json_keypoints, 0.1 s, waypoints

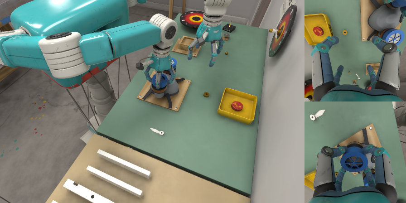R 426 34 1009, 0 -8 -100, -50 86 -7, 50, tips 0 -33 122, 30 0 122, 0 31 122, -34 0 122. L 519 188 1086, 0 0 -100, -57 -82 0, 100, tips 0 57 124, 56 0 123, 0 -56 123, -56 0 123. Base. Camera 743 -371 1528, -41 47 -78, 77 64 -3
{"right": {"points": [425.4, 43.4, 1128.7, 443.2, 3.8, 1011.4, 408.0, 64.5, 1006.7], "thumb": [0.0, -32.7, 122.1], "index": [30.0, 0.0, 121.8], "middle": [0.0, 31.0, 122.1], "ring": [-33.8, 0.0, 121.8]}, "left": {"points": [518.7, 188.2, 1206.0, 485.0, 138.9, 1085.8, 553.4, 237.3, 1086.1], "thumb": [0.0, 56.9, 123.5], "index": [56.4, 0.0, 123.4], "middle": [0.0, -56.3, 123.0], "ring": [-56.4, 0.0, 123.3]}, "base": [0.0, 0.0, 0.000]}

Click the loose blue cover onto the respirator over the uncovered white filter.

{"right": {"points": [425.1, 39.8, 1127.3, 439.5, 6.5, 1009.5, 411.5, 55.0, 1005.7], "thumb": [0.0, 6.2, 98.2], "index": [-18.1, 0.0, 83.7], "middle": [0.0, -18.0, 83.9], "ring": [16.2, 0.0, 85.7]}, "left": {"points": [518.3, 187.9, 1206.1, 484.9, 138.9, 1085.8, 553.3, 237.1, 1086.3], "thumb": [0.0, 56.3, 123.4], "index": [56.4, 0.0, 123.3], "middle": [0.0, -56.2, 123.5], "ring": [-56.4, 0.0, 123.2]}, "base": [-0.8, 0.0, 0.000]}
